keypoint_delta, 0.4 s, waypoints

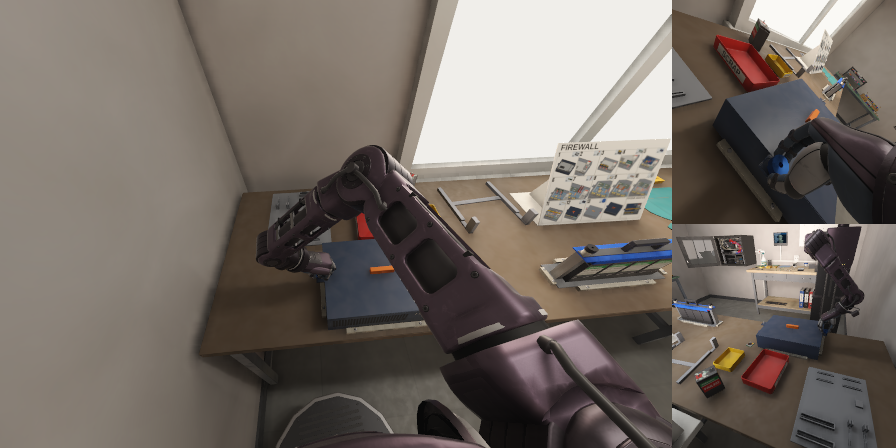R -45 569 327, 0 100 0, 95 0 30, 18, tips 12 23 104, 20 54 105, 6 53 105, -8 35 47, -18 35 43. Base. Head -12 48. Camera 673, 0 74 67, 100 0 0

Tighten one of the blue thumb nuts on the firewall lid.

R500500501499499491502499510t500497500i500504500m500503500r501500500l500500500 B500500500
